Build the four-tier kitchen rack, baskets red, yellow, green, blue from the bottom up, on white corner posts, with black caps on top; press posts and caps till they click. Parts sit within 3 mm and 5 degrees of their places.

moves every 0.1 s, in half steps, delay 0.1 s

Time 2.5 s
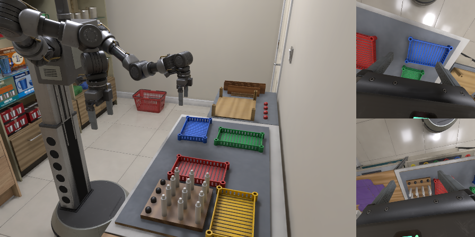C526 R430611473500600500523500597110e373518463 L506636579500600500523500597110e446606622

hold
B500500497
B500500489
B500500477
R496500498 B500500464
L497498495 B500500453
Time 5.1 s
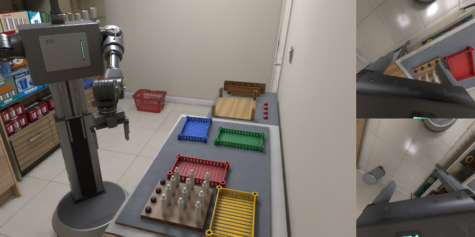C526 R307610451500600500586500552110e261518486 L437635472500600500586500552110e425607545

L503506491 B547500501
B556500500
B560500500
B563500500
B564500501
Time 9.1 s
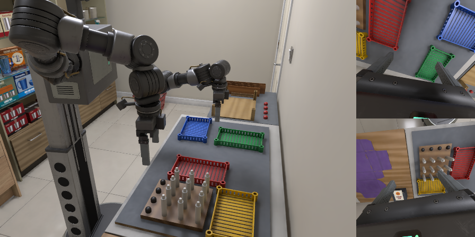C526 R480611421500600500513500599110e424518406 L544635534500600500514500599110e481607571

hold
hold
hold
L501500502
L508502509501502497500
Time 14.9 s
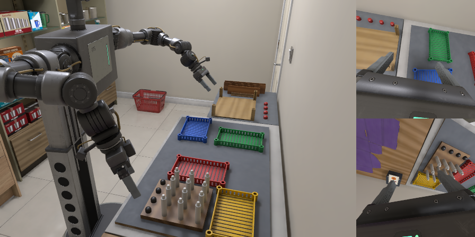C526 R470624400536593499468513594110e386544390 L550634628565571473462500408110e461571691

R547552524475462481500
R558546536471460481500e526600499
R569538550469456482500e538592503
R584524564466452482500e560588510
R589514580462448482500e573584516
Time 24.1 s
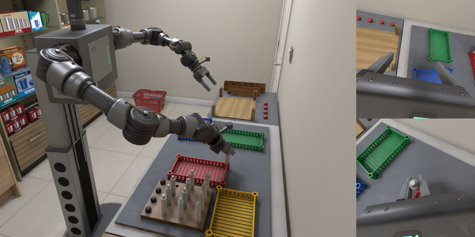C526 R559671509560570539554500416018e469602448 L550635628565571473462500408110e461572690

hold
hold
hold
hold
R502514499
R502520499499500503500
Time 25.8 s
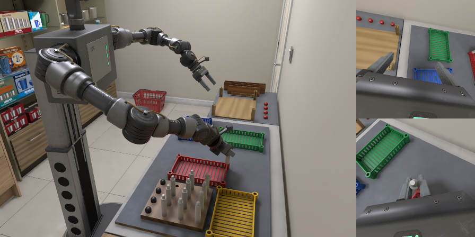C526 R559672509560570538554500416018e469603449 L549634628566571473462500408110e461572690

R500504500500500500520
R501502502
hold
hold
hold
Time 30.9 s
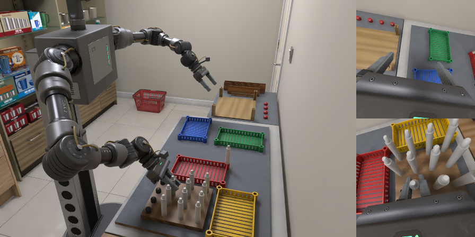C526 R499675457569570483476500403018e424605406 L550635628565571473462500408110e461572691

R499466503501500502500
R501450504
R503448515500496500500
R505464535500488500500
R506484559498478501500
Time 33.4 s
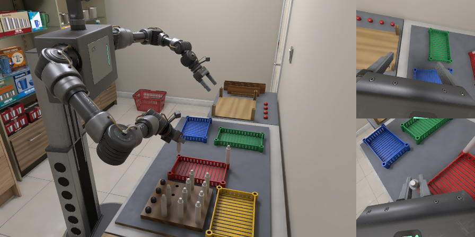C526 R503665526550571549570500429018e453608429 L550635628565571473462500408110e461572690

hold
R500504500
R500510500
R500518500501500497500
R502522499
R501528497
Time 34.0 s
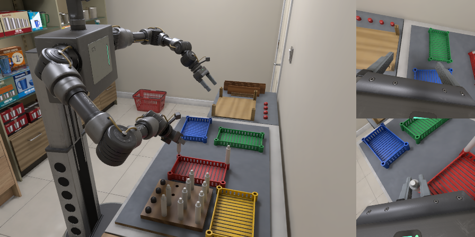C526 R503667526551570549570499429018e452610429 L550635628565571473462500408110e461572691

R499530498
R500530500499500503500
R502528499e503504508
R503532498498500504500
R505540497
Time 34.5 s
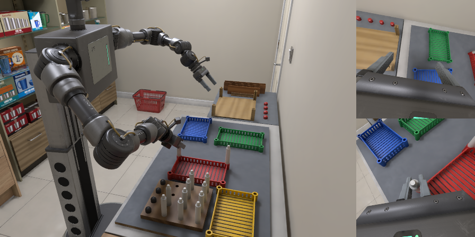C526 R503672526551570550570500429018e450613430 L549634628565571473462500408110e461571690

R505542497
hold
R504540495496500505500
hold
hold
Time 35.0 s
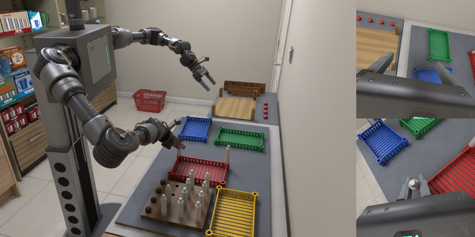C526 R503673526551570550570500429019e450612430 L549634628566571473462500408110e461572690

R503528498497500502500
R503520498
R502512499498500501500
R500504500499500498520
hold
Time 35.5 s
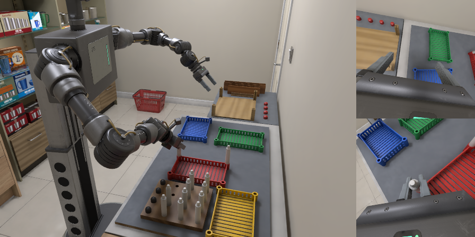C526 R503673526551570550570500429018e450613430 L550635628565571473462500408110e461572691

hold
R500500500
R499496498
R494490494
R488478489
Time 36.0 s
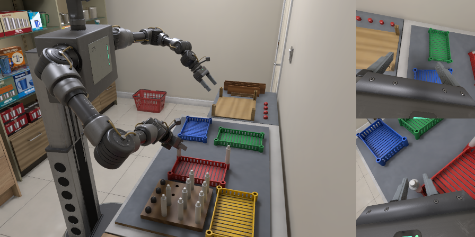C526 R503673526551570550570499429038e450613430 L550635628565571473462500408110e461572691

R483462482
R481446479
R486430483
R495428489
R504442481
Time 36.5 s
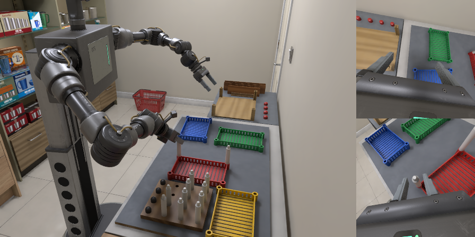C526 R499660522551570550570499429038e450606424 L550634628565571473462500408110e461571691

R509466470500504500500
R510482462500512500500
R510492457500520500500
R513498451500528500500
R516502441501534502500
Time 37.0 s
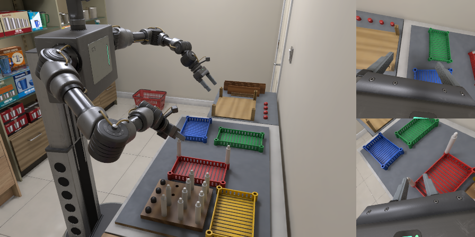C526 R502653513556570544563499422038e450599419 L550635628565571473462500408110e461572691

R519506435501538502500
R518510430500538500500
R517510428500538500500e484492484
R515510430500538500500e488492486
R517508428500538500500
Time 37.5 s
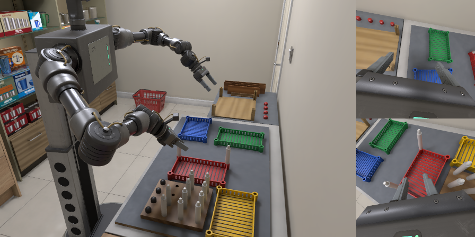C526 R506655496567570524534500406038e445599415 L550635628565571473462500408110e461572691

R515512430498538501500
R516510427498538501500
R515510425500536500500
R515510425500534500500
R513510429500530500500
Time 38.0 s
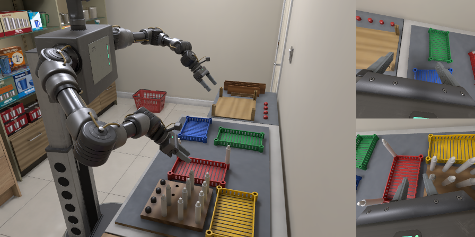C526 R511657477571571501501500400038e442597412 L550635628565571473462500408110e461572691

R511508445500524500500
R507506464500514500500
R503502483500508500500
R501502494
hold
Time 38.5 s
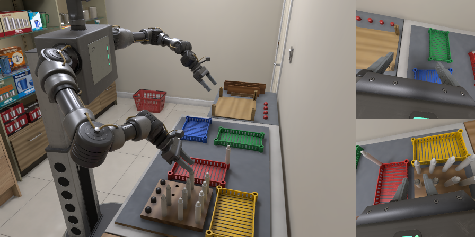C526 R513659467570571491486500401038e440597411 L550635628565571473462500408110e461572691

R500500500
hold
R503504501
R504512499
R512528499
R518546498
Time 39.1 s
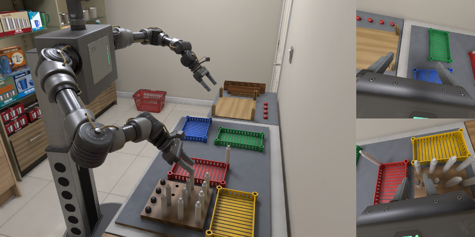C526 R514661467570571490486500401038e440598411 L550635628565571473462500408110e461572690

R519556497
R517556496
R511546498499498498500
R504536499
R500520500
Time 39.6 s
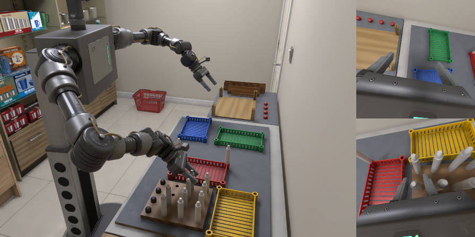C526 R518674466570571490487500401038e440603413 L550635628565571473462500408110e461572691

hold
R500502500
R500500500
R500500500500500500462
hold
hold
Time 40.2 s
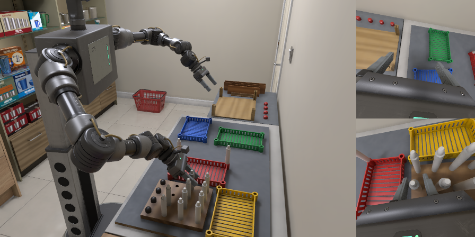C526 R518675466570570491487500401032e439604414 L550635628565571473462500408110e461572690

hold
hold
hold
R500492500
R500480500
R498464501
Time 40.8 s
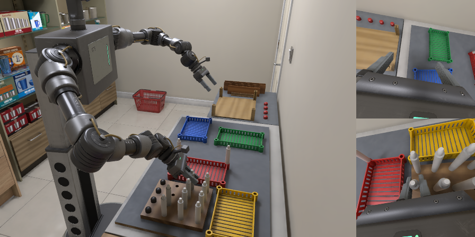C526 R518674466570570490487500401018e439603413 L550635628565571473462500408110e461572690

R495448503
R485448517501498502500
R467466534501494502500e507490500
R447486554500488500500
R431492570500482500500
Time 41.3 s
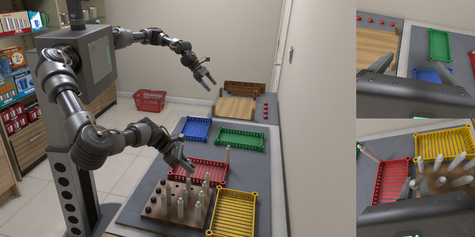C526 R513664471570571493490500401018e440600412 L550635628565571473462500408110e461572690

R426496576500480500500
R429498574500482500500
R444500559500486500500
R463506539500492500500
R484508516500496500500
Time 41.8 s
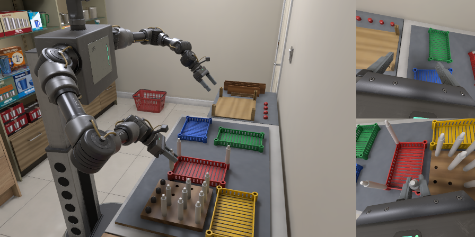C526 R496664488571571503504500400018e439605414 L550635628565571473462500408110e461572690

R495506503
hold
hold
R500500500
hold
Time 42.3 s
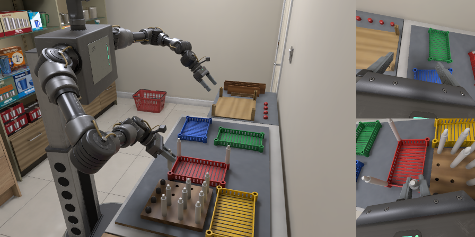C526 R495665489571571504505500400018e439605414 L550635628565571473462500408110e461571690

hold
R501504502
R500510500
R500518500
R500522500
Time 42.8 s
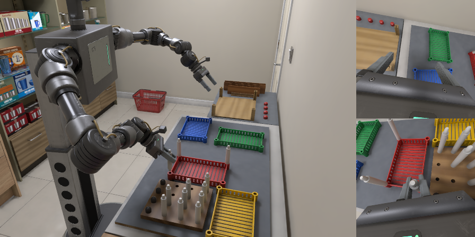C526 R495666489570571504505500400018e439605414 L550635628565571473462500408110e461572690

R500526500
R502528499
R502528499
R502526499498500501500
R503528498499500503500
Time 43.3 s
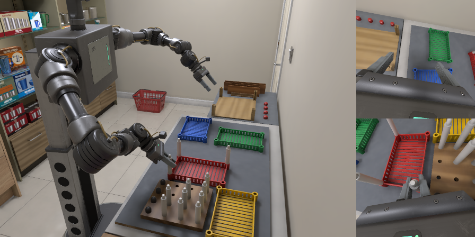C526 R495672489571570504505500400018e440607416 L549634628565571473462500408110e461571690

R504536495
hold
hold
R502534496499500506500
hold
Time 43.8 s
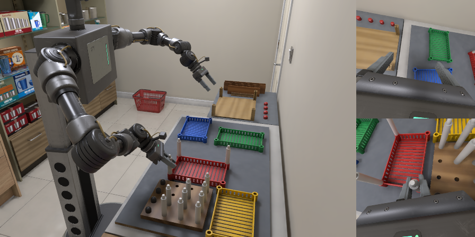C526 R495672489571570504505500400018e440607416 L549634628565571473462500408110e461572690

hold
hold
R502524496499500503500
R502518499498500501500
R502510499
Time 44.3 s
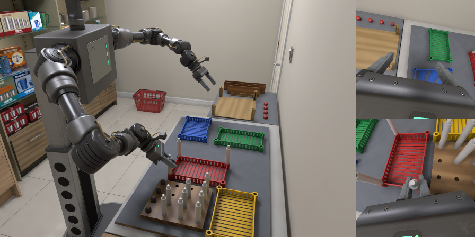C526 R495673489571571504505500400018e440607416 L549635628565571473462500408110e461572690

R500504500500500500520
hold
hold
hold
hold
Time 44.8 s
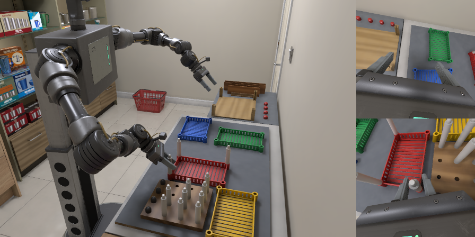C526 R495673489571571504505500400038e440607417 L550635628565571473462500408110e461572691

R500498500
hold
R493490500
R486480500
R482468498500498500500
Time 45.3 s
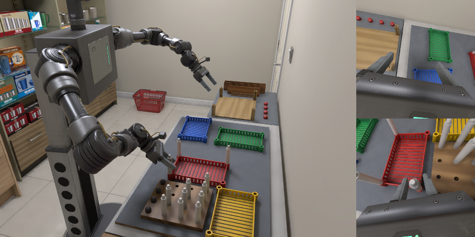C526 R494672489571571504505500400038e440607416 L550635628565571473462500408110e461571691

R483462497
R496470501500496500500e503474486
R511484498e511468488
R519492492499496503500e517466493
R517496489e518470498
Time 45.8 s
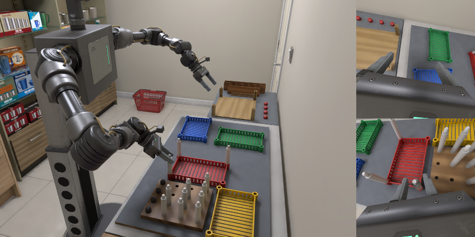C526 R493665489571571505508500400038e441602413 L550635628565571473462500408110e461572690

R515494490498496504500e518476502
R514496493e514486503
R530490492499492506500e517478503
R561482483497486509500e530456502
R584472475496478512500e533434499
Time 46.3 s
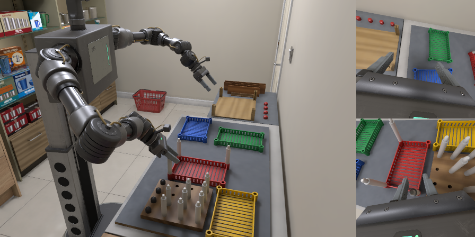C526 R500662486568573508513499401038e445596413 L549634628565571473462500408110e461571690

R590472469496474515500e528434498
R579474467496474515500e519446499
R563478468497478514500
R545486460496480512500
R539490440496480512500
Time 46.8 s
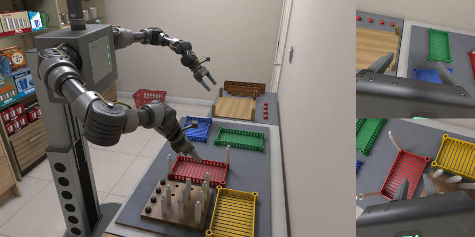C526 R520656479555581518533499406038e451582413 L550635628565571473462500408110e461571690

R533498427498480511500
R523508427498482511500
R513520443498486508500
R505524468498490504500
R499522488
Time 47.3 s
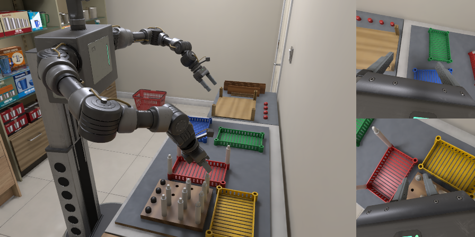C526 R526658462545586524547500412038e449577410 L550635628565571473462500408110e461571690

R500512500498498501500
hold
R500500500
hold
hold
R501508502
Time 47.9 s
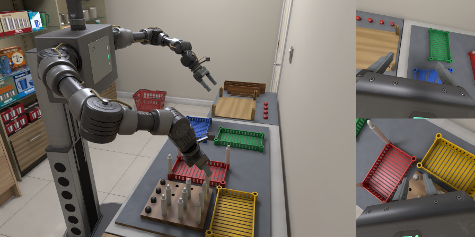C526 R526660462544587524549500413038e449578411 L550635628565571473462500408110e461571690

R506518506
R513536508
R519550511
R518558509
R512554507
